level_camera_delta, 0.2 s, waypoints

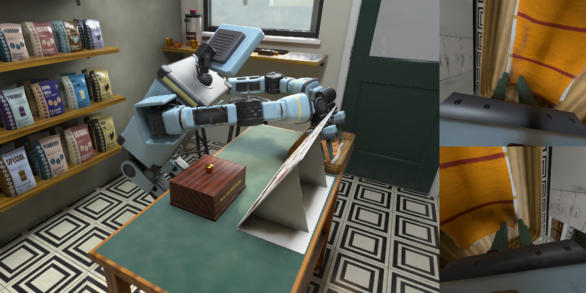R 443 568 1072, 27 90 -35, 79 -41 -45, 22. L 550 573 1259, 35 92 -20, -79 40 46, 22. Base. Camera 606, 0 44 90, 100 -1 0

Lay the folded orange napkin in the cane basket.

R495477504500500500500 L495477502 B500500500
